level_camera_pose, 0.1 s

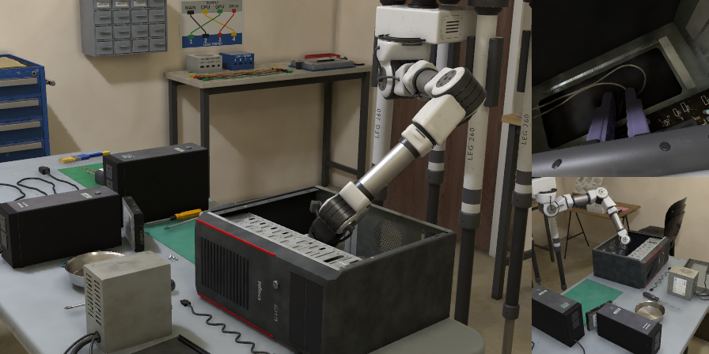R 94 711 1681, -29 79 54, 89 1 46, 14. Base. Camera 731, 0 28 96, 100 -1 0
R523678670471579554589501546014 B500500500

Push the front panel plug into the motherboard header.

R523678670471579555589501546014
